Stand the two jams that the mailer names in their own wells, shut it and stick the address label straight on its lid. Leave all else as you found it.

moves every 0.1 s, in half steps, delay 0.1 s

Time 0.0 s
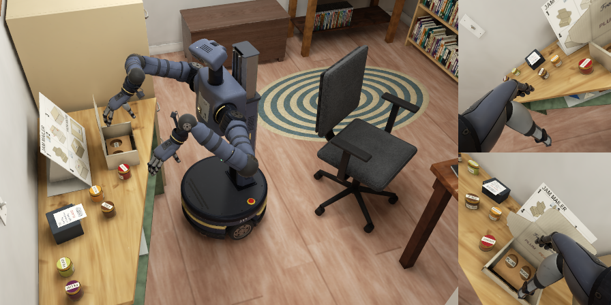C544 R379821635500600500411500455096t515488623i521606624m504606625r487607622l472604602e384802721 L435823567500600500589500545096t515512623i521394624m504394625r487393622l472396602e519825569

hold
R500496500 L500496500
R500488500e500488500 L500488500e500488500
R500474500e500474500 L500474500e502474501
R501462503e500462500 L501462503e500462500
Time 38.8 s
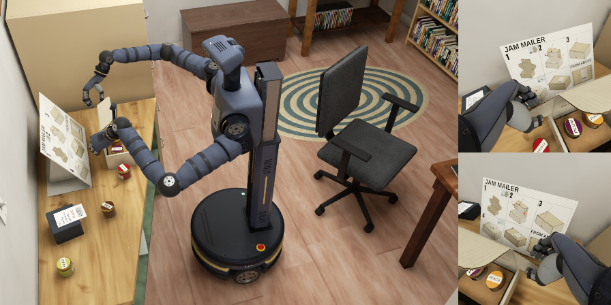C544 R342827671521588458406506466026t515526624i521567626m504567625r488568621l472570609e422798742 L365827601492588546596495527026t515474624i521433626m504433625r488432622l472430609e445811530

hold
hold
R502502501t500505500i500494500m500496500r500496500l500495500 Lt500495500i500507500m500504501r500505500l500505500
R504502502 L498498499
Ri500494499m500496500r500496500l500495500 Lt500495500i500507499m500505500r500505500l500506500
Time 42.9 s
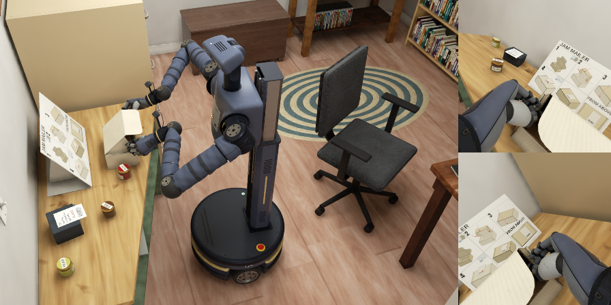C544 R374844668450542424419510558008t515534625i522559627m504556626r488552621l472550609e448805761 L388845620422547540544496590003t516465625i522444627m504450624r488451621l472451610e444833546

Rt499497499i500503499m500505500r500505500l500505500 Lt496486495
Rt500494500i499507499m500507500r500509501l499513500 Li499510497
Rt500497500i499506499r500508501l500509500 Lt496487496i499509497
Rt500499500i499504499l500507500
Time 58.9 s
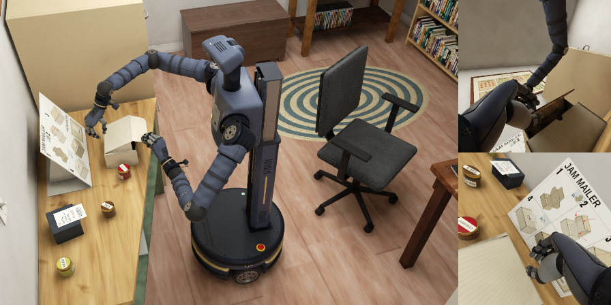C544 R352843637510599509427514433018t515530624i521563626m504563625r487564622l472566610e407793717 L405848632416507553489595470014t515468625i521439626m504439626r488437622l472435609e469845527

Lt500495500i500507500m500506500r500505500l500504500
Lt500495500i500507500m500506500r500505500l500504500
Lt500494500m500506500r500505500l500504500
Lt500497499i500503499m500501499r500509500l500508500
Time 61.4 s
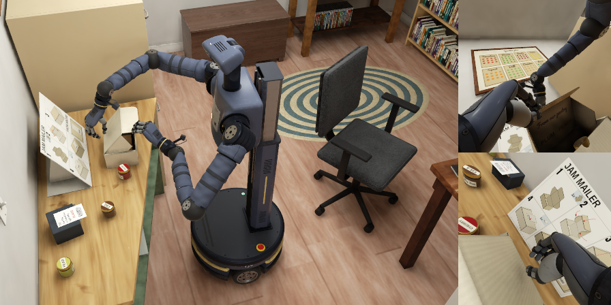C544 R352843637510599509427514433018t515530624i521563626m504563625r487564622l472566610e407793717 L397829631414527544521596482000t515464625i521450626m505448625r487451622l472450609e466844528

R504512500 L501500498t499500500i500499500r500501500
R504516502502498501500 L505500498t500502500i500498500m500498500r500498500l500498500
R502516501 L509500495t500503500i500498500m500497500r500497500l500497500
R504514500 L515498492t500503499i500493501m500495500r500496500l500495500
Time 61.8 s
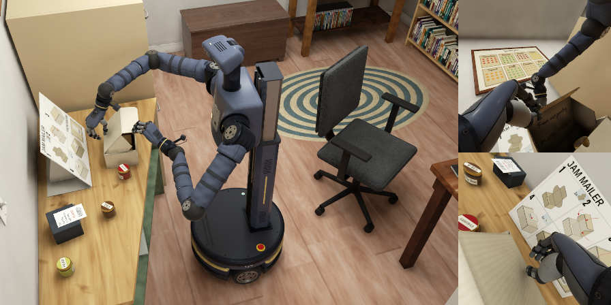C544 R352846637510599510428514432018t515530624i521563626m504563625r487564622l472566610e407795717 L398829630414527544521596482004t515467625i521450626m505447624r487449622l472448609e467844527

R504510500 L524496487t500506499i500486500m500492500r500492500l500488500
L534494485t500506499i500488499m500492500r500487500l500490500
R502506501 L534490485501498498500t500503500i500490499m500494501r500492499l500492500
L521476503500486491500t500498500i500496500r500495500l500495500e486504515
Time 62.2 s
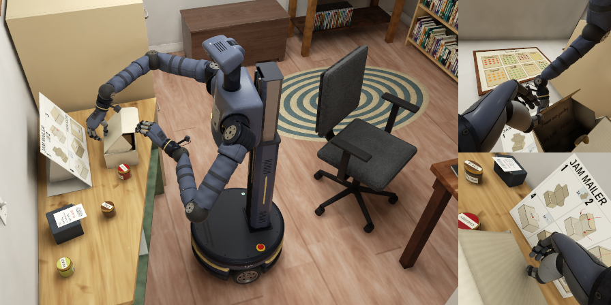C544 R353847637510599510428514432016t514532624i521563626m504563625r487564622l472566610e407795717 L404828627414528543522596482020t515473624i521438625m504438625r487438622l472437609e471844524

L502464528500472482500l500497500e446518563
Rt501498501 L480462555500458473500e412534628
R501504503 L464468571499448466500e404538682
R502504501t502497501 L454480578498444463500e419524710
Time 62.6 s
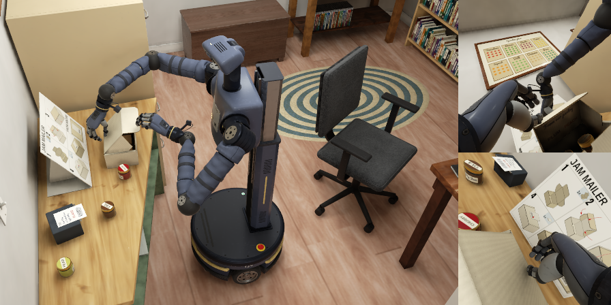C544 R353847637510599510428514432016t515532624i521563626m504563625r487564622l472566610e407795717 L399821638413546514546589493019t515470624i521436626m504437625r487437622l472434609e455849547

L451492574499446464500e434492697
Rt501496501 L462500557500458473500e448466641
L473502538500472482500e459458585
Rt501495501 L482502518500484491500e474466541
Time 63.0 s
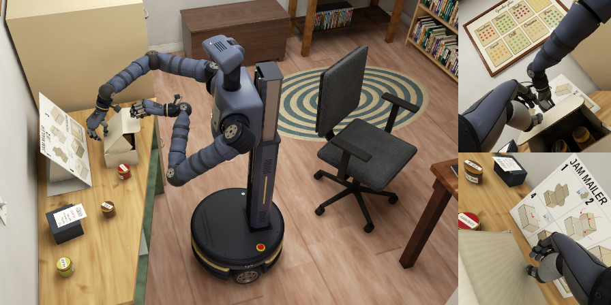C544 R353847637510599510428514432016t515532624i521563626m504563625r487564622l472566610e407795717 L393821647421561493560580507019t515470624i521436626m504437625r487437622l472434609e444845578

L492500507e484478515
R502504501 L498498504e492488503
hold
Rt501496500
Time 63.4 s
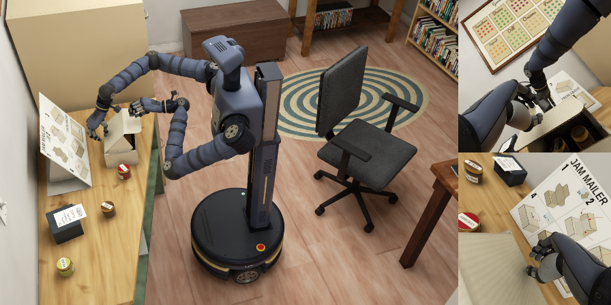C544 R353847637510599510428514432017t515531624i521563626m504563625r487564622l472566610e407795717 L392821648422562490561579508019t515470624i521436626m504437625r487437622l472434609e442842580

hold
R502502501 L500502500t500496500i500506500m500504500r500505500l500504500
R504502502 L503512499m500505500r500506500l500505500e498498495
R505504503t501495501 L504522500t500496500i500507499m500505500r500506499l500505500e498498490
L504528500t500496500i500507499m499505500r500506499l500505500e503502490
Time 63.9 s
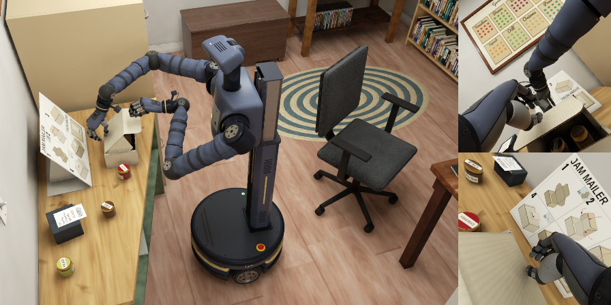C544 R353848637510599510428514432017t515531623i521563626m504563625r487564622l472566610e407795717 L392824648422562490561579508010t515466624i521442626m505441625r487442622l472439609e442841579

R504502500t501495502 L503532499499500502500t500496500i500506500m499505500r500506500l500505500
Rt501494502 L498540499499500506500t500496500i500505500m500505500l500505500
R503502499 L490544497497500510500t500496500m500505500r501503500l501505500
L482544496498500513500t500496500
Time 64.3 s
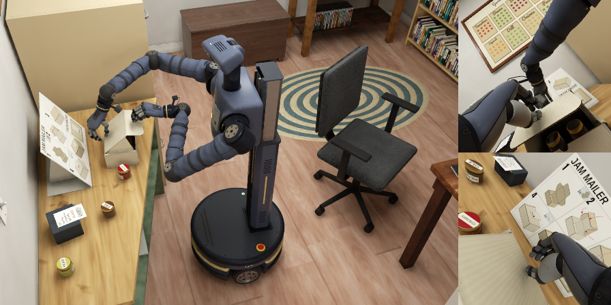C544 R353848637510599510428514432018t515530624i521563626m504563625r487564622l472566610e407795718 L392830648420559490559581508000t515462624i521448626m504447626r487448622l472444609e444844576

L475544492498500513500t500496500i500501500r500501500
L472540493498500514500t500496499i500503499m500502499l500501500e502504481
L472538493498500514500t502484494i499511496m501505498e502504486
R502502501t500499500 L484538497499500511500t504471485i498518492m501508496e516520494
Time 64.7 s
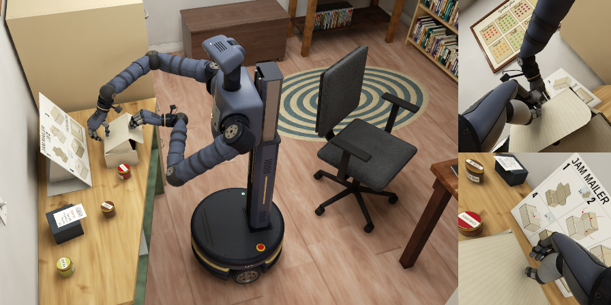C544 R354848637510599510428514432021t516527625i521563626m504563625r487564622l472566610e408795718 L387839647414550489550586506000t515458624i521448626m504450625r487449622l473447609e445846573

R504506502 L498542499t506462477i498523488m501510495e531536500
R506508501t500500501 L508542502499500502500e537540502
R506504501t500501500 L511540501t506467479m501507496e530532503
R504504500t500503499 L511534501t506468480e523524502
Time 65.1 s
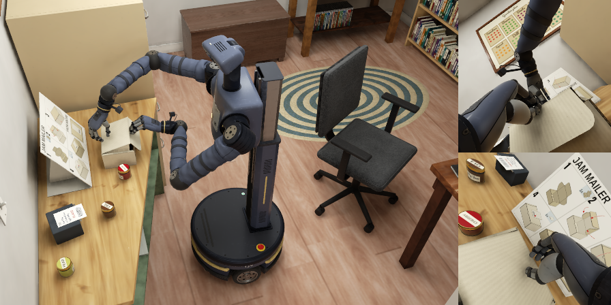C544 R355849637510599510428514432021t515527626i521563626m504563625r487564622l472566610e408796718 L387847647412547489547588506000t515453622i521448626m504453624r487449622l473447609e451853573

R502504501 L508528502e523522502
L504518502e521518503
L502510501e516514503
R500500500
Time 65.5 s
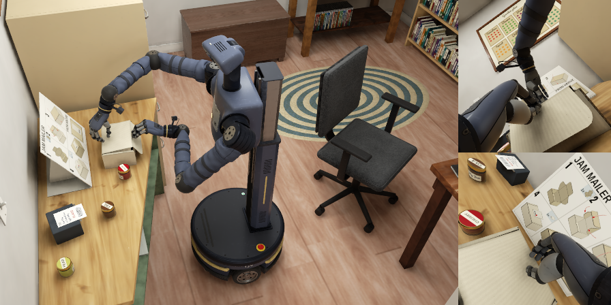C544 R355849637510599510428514432018t515530624i521563626m504563625r487564622l472566610e408796719 L389852647412547489547588506000t516453622i521447626m507452624r487449622l473447609e456857574

R500500500 Lt503474485i498520491m497506497
Lt501482490i499515493m497503498
Lt500491495i499510496m497501500
Lt500500498i499505498m499498501
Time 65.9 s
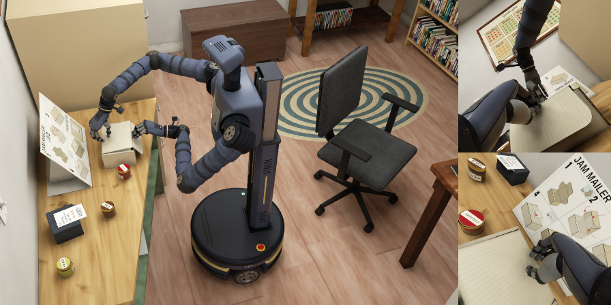C544 R355849637510599510428514432018t515530624i521563626m504563625r487564622l472566610e408796719 L389852647412547489547588506000t515452622i524449626m504453624r487449622l473447609e456857574

Lt499505500i498501500m499497502
L503494499t499504500i500501500m499496502r500499500l500499500
L510482503t499507501i500496501m499492502r500496500l500496500
R498498499 L520470505t499510502i501490502m499489502r500492500l500494500
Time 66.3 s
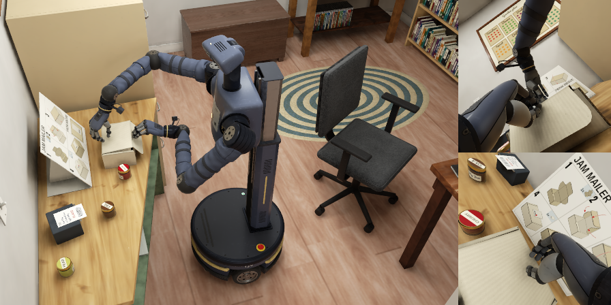C544 R355849637510599510428514432018t515530624i521563626m504563625r487564622l472566610e408796719 L389851647413547489547588506000t514458622i522448626m503450625r487449622l473447609e456857574

R492496498 L528462507t500510502i500487502m500490501r500491500l500493500
R488494497 L536466508501502498500i499493500m501494500r500494500l500494500
R487494496 L542482509500504491500t501502500i499499498l500496500
R487494496 L544498510501504485500t501500500e509508509
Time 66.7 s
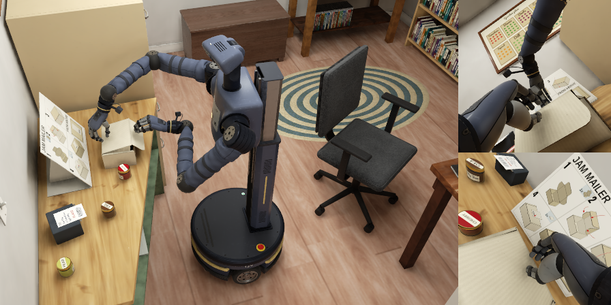C544 R353849637510599510428514432018t515530624i521563626m504563625r487564622l472566610e407796717 L396844649413548490548588506015t514468624i522437627m503439626r487439622l473439609e457858576

R488496497 L536510508502504483500
R492496498 L526512506502504487500
R496498500 L513510502501502494500i499501500
L504504500t501499501m501501500
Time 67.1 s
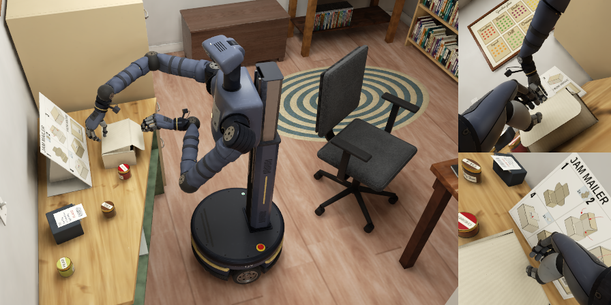C544 R351848636510599510428514432018t515530624i521563626m504563625r487564622l472566610e407796716 L403846651418557493557582505014t514468624i522439626m503439626r487439622l472437609e459860577

hold
R500500500 Lm500501499
hold
hold
L501514503498498508500e514512502
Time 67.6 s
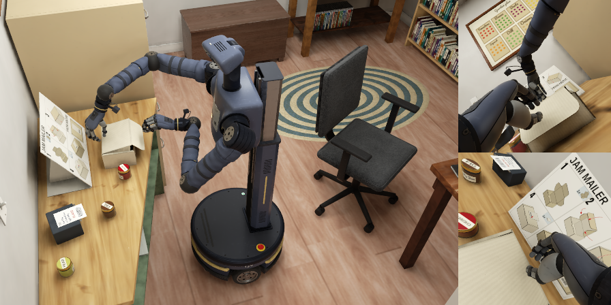C544 R351848636510599510428514432018t515530624i521563626m504563625r487564622l472566610e407796716 L403847650418557493557582505012t515467625i521440626m504440625r487439622l472437609e459860577

L501530507498496519500e532524507
L500544509498492528500e541530511
L498550508496492531500e541526515
L495546506496494527500e537524516
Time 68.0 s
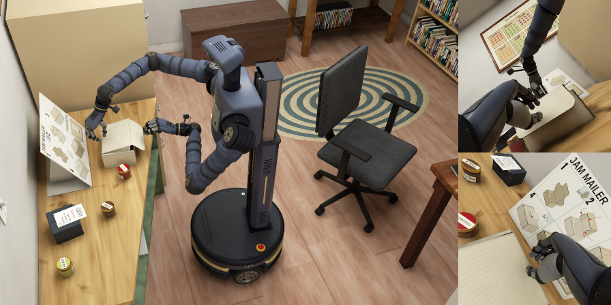C544 R351848636510599510428514432018t515530624i521563626m504563625r487564622l472566610e407796716 L403854652410542487541591505012t515467625i521440626m504440625r487439622l472437609e466865579

L489536504498496519500e532518513
L485524499500498509500
L482510496
L482488496
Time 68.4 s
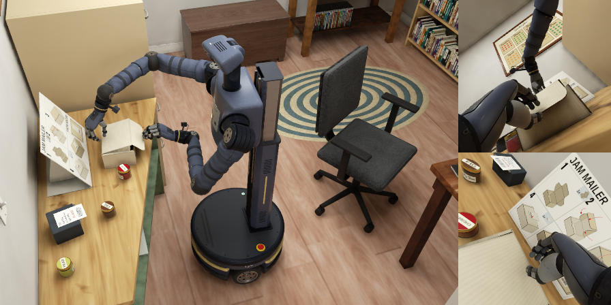C544 R351848636510599510428514432018t515530624i521563626m504563625r487564622l472566610e407796716 L400859652407534485533594505012t515467625i521440626m504440625r487439622l472437609e470867581

L485472495500500500500
L485462495
L485462495501500498500e476486495
L482462496500500496500m500499501e473482496
